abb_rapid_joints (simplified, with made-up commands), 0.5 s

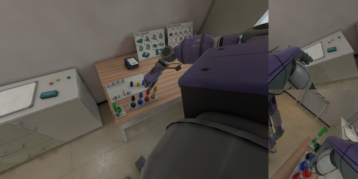R joints 78 97 -87 105 128 -56 -90, 296 -391 142, 0 0 -100, 23 97 0, 0, tips 13 40 125, 17 50 125, 6 44 71, -10 40 63. L joints 96 60 -38 117 73 -106 44, 447 264 445, 0 0 -100, -100 0 0, 96, tips 15 12 123, 21 -106 124, 4 -106 125, -13 -107 122. Torso joints 497. Base. Head -45 50. Camera 103 -55 578, 45 -45 -77, -71 -71 0
T_ROB_R: MoveAbsJ [77.6,97.5,-87.4,105.3,128.3,-56.2,-89.8], v10, fine, tool0;
T_ROB_R: g_MoveTo 0.0;
T_ROB_R: Set_thumb [13.3,40.0,125.1];
T_ROB_R: Set_index [17.0,50.0,125.2];
T_ROB_R: Set_middle [6.3,43.5,70.8];
T_ROB_R: Set_ring [-10.0,40.5,62.7];
T_ROB_L: MoveAbsJ [95.5,60.1,-38.1,117.1,73.3,-106.1,44.2], v10, fine, tool0;
T_ROB_L: g_MoveTo 96.0;
T_ROB_L: Set_thumb [15.1,12.0,123.1];
T_ROB_L: Set_index [21.1,-105.7,124.2];
T_ROB_L: Set_middle [4.0,-106.2,125.3];
T_ROB_L: Set_ring [-12.5,-106.9,121.5];
Set_torso [496.7];
Set_base [0.0,0.0,0.0];
Set_head [-45.0,50.0];

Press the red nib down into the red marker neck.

T_ROB_R: MoveAbsJ [78.5,99.7,-84.9,107.6,128.1,-58.7,-87.5], v50, fine, tool0;
T_ROB_R: Set_thumb [15.3,48.5,122.7];
T_ROB_R: Set_index [17.3,45.6,123.5];
T_ROB_R: Set_middle [6.3,43.5,71.3];
T_ROB_R: Set_ring [-10.0,40.5,63.2];
